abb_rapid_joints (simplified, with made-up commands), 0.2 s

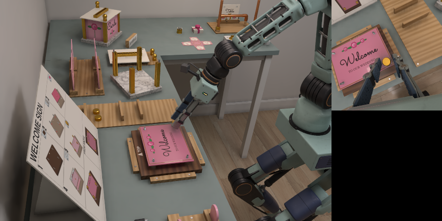R joints -17 9 -17 120 -10 24 -159, 541 -17 75, 47 -10 -88, -20 -98 1, 35. Torso joints 187. Base. Camera 823 893 761, -21 -80 -57, -97 21 6
MoveAbsJ [-17.2,8.8,-16.6,120.2,-10.1,24.0,-158.8], v10, fine, tool0;
g_MoveTo 35.0;
Set_torso [187.2];
Set_base [0.0,0.0,0.0];

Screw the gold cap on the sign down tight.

MoveAbsJ [-12.9,13.2,-13.9,111.2,-2.3,37.2,-166.1], v200, fine, tool0;
Set_base [0.1,-0.1,0.0];
